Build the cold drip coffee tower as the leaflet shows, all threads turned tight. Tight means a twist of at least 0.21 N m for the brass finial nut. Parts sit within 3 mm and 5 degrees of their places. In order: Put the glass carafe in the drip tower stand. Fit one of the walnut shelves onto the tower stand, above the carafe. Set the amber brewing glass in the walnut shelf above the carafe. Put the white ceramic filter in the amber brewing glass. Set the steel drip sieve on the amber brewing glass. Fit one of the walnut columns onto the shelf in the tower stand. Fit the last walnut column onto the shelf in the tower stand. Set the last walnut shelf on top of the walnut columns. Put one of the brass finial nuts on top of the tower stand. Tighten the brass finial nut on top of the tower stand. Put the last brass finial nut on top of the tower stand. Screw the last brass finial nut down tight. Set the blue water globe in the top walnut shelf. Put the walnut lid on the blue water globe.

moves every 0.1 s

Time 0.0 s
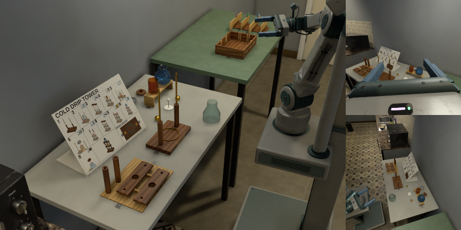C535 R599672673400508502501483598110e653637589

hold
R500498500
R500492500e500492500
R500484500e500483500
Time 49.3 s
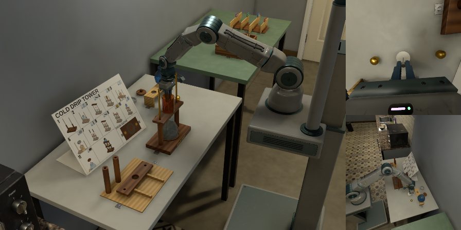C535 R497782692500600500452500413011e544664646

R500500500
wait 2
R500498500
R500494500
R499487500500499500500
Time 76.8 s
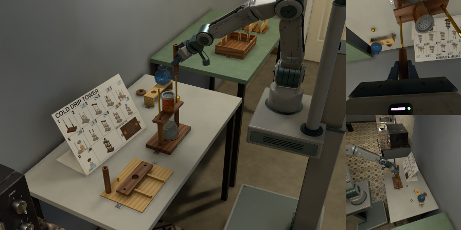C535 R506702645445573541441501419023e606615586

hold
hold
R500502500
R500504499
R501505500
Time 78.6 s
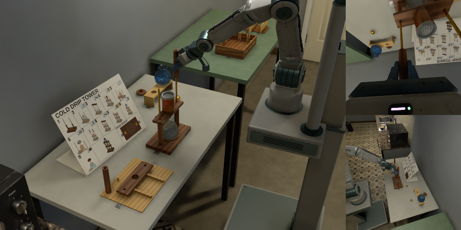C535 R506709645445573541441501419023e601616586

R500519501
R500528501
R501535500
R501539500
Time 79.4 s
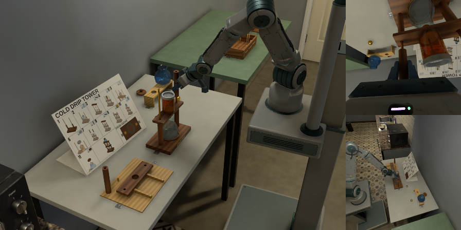C535 R506737645445573541441501419023e581624588

R501522500
R500514500
R500507500
hold
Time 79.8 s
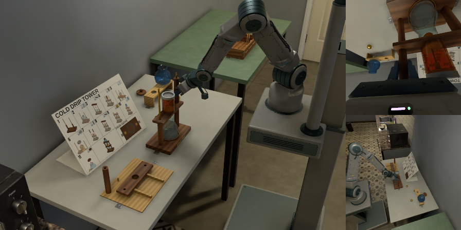C535 R506744645445573541441501419023e575628588

hold
R500500500500500499517
hold
R500500500500500500500
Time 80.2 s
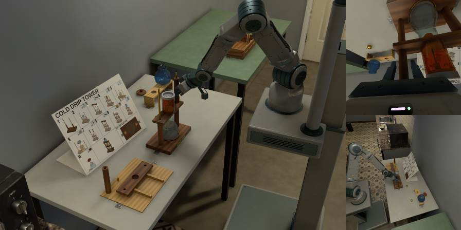C535 R506744645445573541441501419040e575628588

hold
hold
hold
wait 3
R501499499
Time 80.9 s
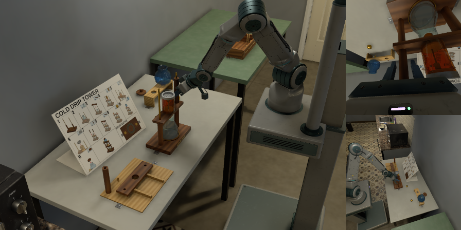C535 R506744645445573541441501419040e575628588

R503497498
R507492496
R510487493
R514484489500499500500
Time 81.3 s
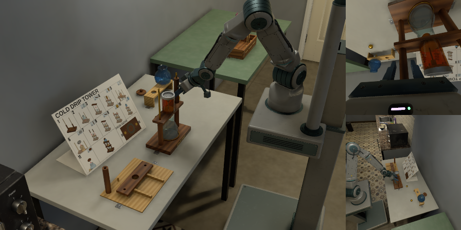C535 R508740643445573541441501419040e580625587

R518486485
R520496482500497501500
R519508479501495501500
R517521476501493501500e495505494
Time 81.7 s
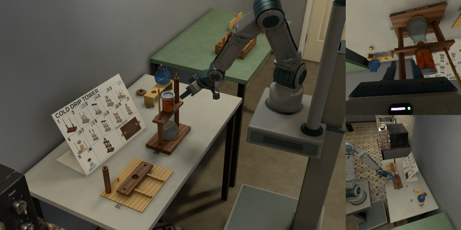C535 R517739635442572538446501416040e588622583

R513530472501491502500e484512491
R507530468501489502500
R499525464501487502503
R490514458500486502500
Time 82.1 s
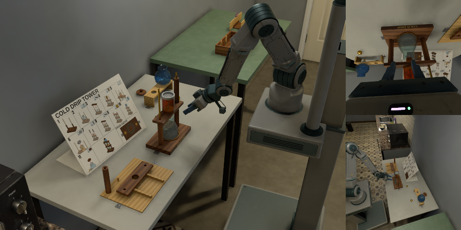C535 R518751621435570529460501408043e582628578

R481504454500485502500
R475497450500484502500
R472494448500484502500
R471492448500484502500e505501494
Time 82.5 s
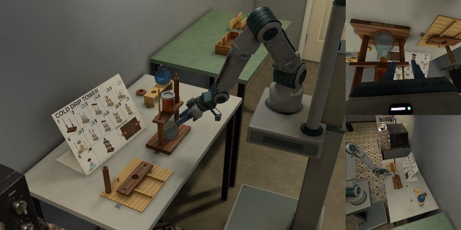C535 R507750600428568513482500402043e583630574

R471491448500483502504e503501496
R471491448500483503500e500502498
R471491449499484503500e496503500
R471492449499484502500e493504500
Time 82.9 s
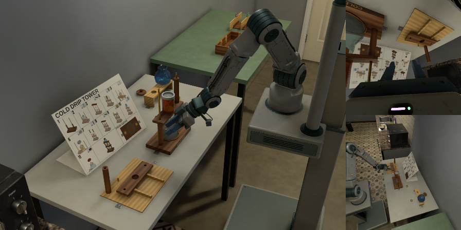C535 R495746578424565496506500400047e583631572

R471493450500484502500e490506501
R470498452500486502500
R468504457500488502503
R466512464499490503500
